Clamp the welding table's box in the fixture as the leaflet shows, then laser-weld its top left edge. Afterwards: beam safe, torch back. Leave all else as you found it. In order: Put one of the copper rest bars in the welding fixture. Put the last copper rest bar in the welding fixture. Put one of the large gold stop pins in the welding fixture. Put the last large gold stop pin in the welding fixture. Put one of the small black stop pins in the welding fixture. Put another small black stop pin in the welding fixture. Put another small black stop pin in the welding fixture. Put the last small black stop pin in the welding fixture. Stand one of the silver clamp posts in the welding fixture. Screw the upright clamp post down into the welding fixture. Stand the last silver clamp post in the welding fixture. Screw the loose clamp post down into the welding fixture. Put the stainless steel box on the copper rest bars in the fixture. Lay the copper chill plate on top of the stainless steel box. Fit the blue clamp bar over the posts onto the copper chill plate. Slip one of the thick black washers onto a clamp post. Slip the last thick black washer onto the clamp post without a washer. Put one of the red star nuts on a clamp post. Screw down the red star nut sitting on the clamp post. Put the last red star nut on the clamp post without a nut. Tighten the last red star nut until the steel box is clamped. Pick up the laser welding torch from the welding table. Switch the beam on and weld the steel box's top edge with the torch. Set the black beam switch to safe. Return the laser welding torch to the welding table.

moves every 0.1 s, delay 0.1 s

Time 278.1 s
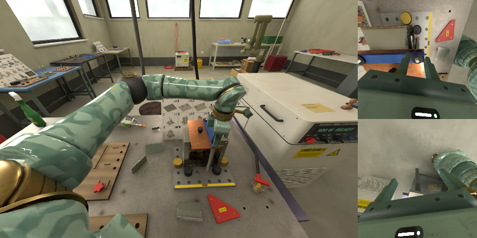C537 R625595203500600500415500448110e597517140 L535595334500600500479500402037e463539337 E533537

L500489499
L498481500500499500523
L489476502500492500500
L478478504500484500500
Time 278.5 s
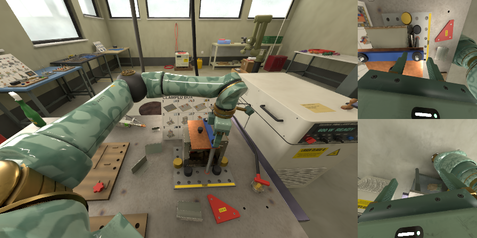C536 R625595203499600500415500448110e597517140 L534590334500600500481500402060e461535337 E533537

L466487506500475500500
L457498508500469500500
L447506511500468500500
L440511513500469500500
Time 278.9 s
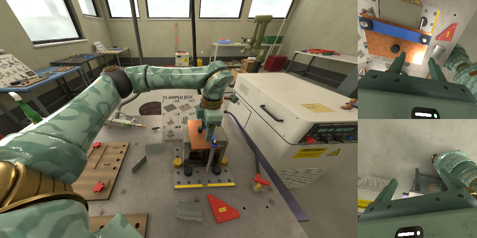C536 R625595203499600500415500448110e597517140 L519586337500600501519500402060e444536339 E533537

L437515513499472501500
L437517513500476501500
L437519513500478501500
L438520513500480501500
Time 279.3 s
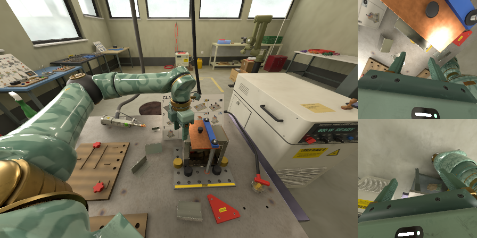C537 R625595203499600500415500448110e597517140 L493592342500600501555500416060e418541334 E533537

L437521513499481501500
L438521513500482500500
L439521513500484500500
L438521513500484501500
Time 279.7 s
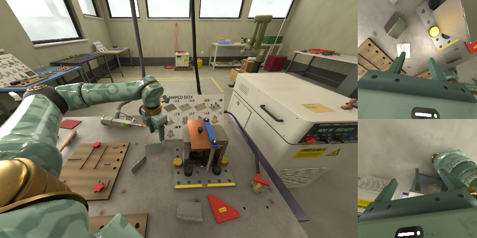C537 R625595203499600500415500448110e597517140 L467601348501600500575500434060e397545321 E533537

L438521513500483501500
L439521513500482501500
L439521513500481501500
L440521513500481500500
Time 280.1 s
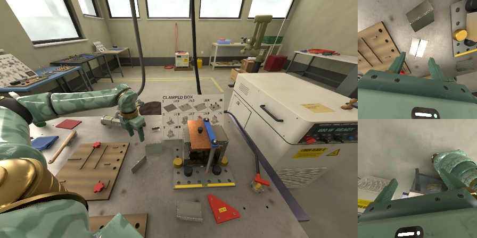C536 R625595203499600500415500448110e597517140 L442610354500600500589500455060e384546308 E533537

L439522514501480500500
L440521514501478501500
L440521514500477501500
L440521515500476501500e495503493
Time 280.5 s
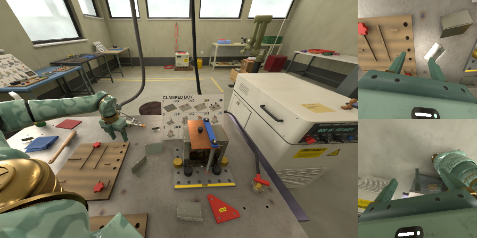C536 R625595203500600500415500448110e597517140 L416619360500600500599500485060e379545300 E533537

L440521516501475500500e497504497
L441521517501473500500e502504505
L441521518501470501500e508504512
L445521518500468501500
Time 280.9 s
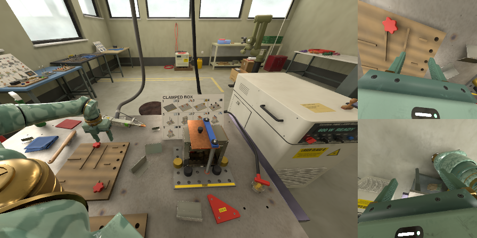C536 R625595203500600500415500448110e597517140 L390628367501600499597500523060e380546302 E533537

L453518517500470501500
L464514515501475501500
L480507510501484501500
L493502504
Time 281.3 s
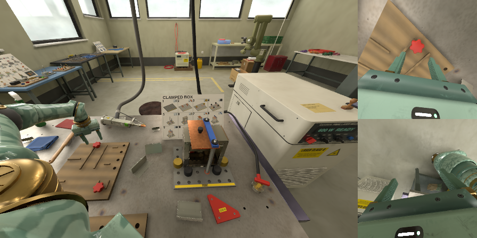C537 R625595203500600500415500448110e597517140 L372635373500600499580500560060e386549309 E533537

hold
hold
hold
hold
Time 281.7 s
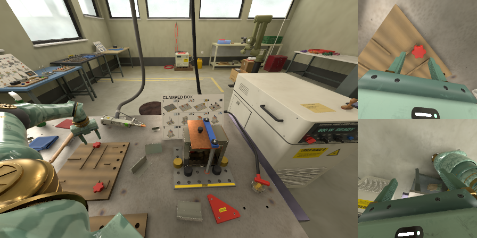C537 R625595203500600500415500448110e597517140 L371635373500600500579501561060e386550310 E533537

L501500500
L502500500
hold
hold
hold
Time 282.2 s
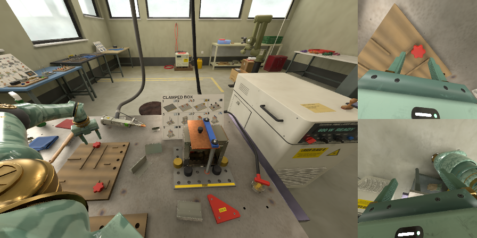C537 R625595203500600500415500448110e597517140 L372636373500600500579501561060e386550310 E533537

L501512501500511500500
L502525502500521500500
L502529502501518500500
L500525501501509500500
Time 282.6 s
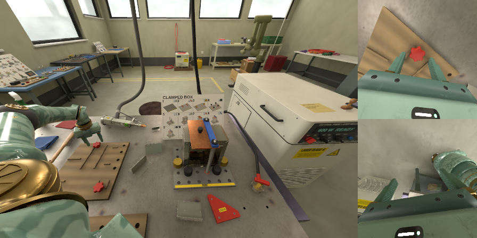C537 R625595203499600500415500448110e597517140 L372644374500600500590500544060e389553313 E533537

L499515500500503500500
L500505500500501500471
L500500500
hold
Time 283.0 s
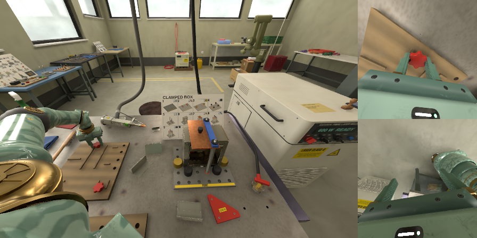C537 R625595203500600500415500448110e597517140 L372648374500600500591500541039e392555315 E533537

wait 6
L499500500
hold
hold
hold
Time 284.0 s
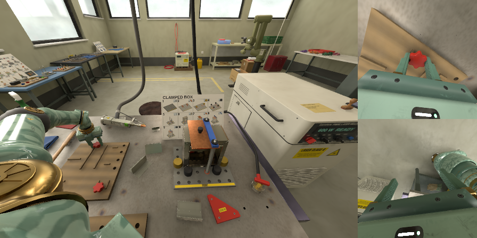C536 R625595203500600500415500448110e597517140 L372648374500600500591500542039e392555316 E533537

L500494499
L503487499500499500500
L515479500500494500500
L531474499500489500500
